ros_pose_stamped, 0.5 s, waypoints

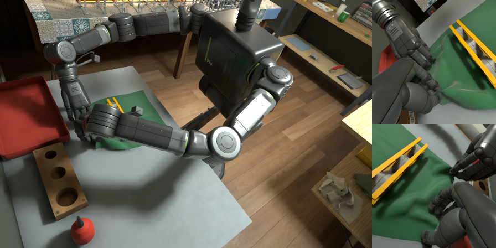R 600 -87 15, 0 0 -100, -4 100 0, 38, tips 15 12 124, 21 65 126, 4 64 125, -13 57 122, -28 59 109. L 600 45 48, 0 0 -100, -5 100 0, 0, tips 16 -39 123, 21 -52 126, 4 -48 126, -12 -47 122, -28 -49 110. Base. Camera 729 494 672, -52 -44 -73, -80 55 24
right_pose: {position: {x: 0.6001, y: -0.0870, z: 0.0150}, orientation: {x: -0.021, y: 1.000, z: 0.001, w: 0.000}}
right_gripper: {position: 0.0379}
right_thumb: {thumb_x: 0.0151, thumb_y: 0.0117, thumb_z: 0.1245}
right_index: {index_x: 0.0214, index_y: 0.0648, index_z: 0.1256}
right_middle: {middle_x: 0.0038, middle_y: 0.0644, middle_z: 0.1250}
right_ring: {ring_x: -0.0128, ring_y: 0.0569, ring_z: 0.1219}
right_little: {little_x: -0.0281, little_y: 0.0586, little_z: 0.1093}
left_pose: {position: {x: 0.5997, y: 0.0450, z: 0.0482}, orientation: {x: -0.023, y: 1.000, z: 0.000, w: 0.000}}
left_gripper: {position: 0.0000}
left_thumb: {thumb_x: 0.0162, thumb_y: -0.0389, thumb_z: 0.1232}
left_index: {index_x: 0.0207, index_y: -0.0515, index_z: 0.1258}
left_middle: {middle_x: 0.0043, middle_y: -0.0481, middle_z: 0.1260}
left_ring: {ring_x: -0.0123, ring_y: -0.0467, ring_z: 0.1218}
left_little: {little_x: -0.0279, little_y: -0.0495, little_z: 0.1096}
base: {forward: 0.0000, left: 0.0000, turn_left: 0.000}

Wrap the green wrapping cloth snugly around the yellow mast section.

right_pose: {position: {x: 0.6002, y: -0.0853, z: 0.0108}, orientation: {x: -0.013, y: 1.000, z: 0.001, w: 0.001}}
right_gripper: {position: 0.0203}
right_thumb: {thumb_x: 0.0161, thumb_y: 0.0287, thumb_z: 0.1224}
right_index: {index_x: 0.0204, index_y: 0.0596, index_z: 0.1240}
right_middle: {middle_x: 0.0037, middle_y: 0.0600, middle_z: 0.1243}
right_ring: {ring_x: -0.0128, ring_y: 0.0590, ring_z: 0.1220}
right_little: {little_x: -0.0276, little_y: 0.0599, little_z: 0.1095}
left_pose: {position: {x: 0.6000, y: 0.0446, z: 0.0482}, orientation: {x: -0.023, y: 1.000, z: -0.001, w: -0.002}}
left_gripper: {position: 0.0005}
left_thumb: {thumb_x: 0.0166, thumb_y: -0.0534, thumb_z: 0.1178}
left_index: {index_x: 0.0197, index_y: -0.0404, index_z: 0.1215}
left_middle: {middle_x: 0.0048, middle_y: -0.0414, middle_z: 0.1222}
left_ring: {ring_x: -0.0123, ring_y: -0.0466, ring_z: 0.1218}
left_little: {little_x: -0.0278, little_y: -0.0499, little_z: 0.1096}
base: {forward: -0.0001, left: 0.0001, turn_left: 0.000}
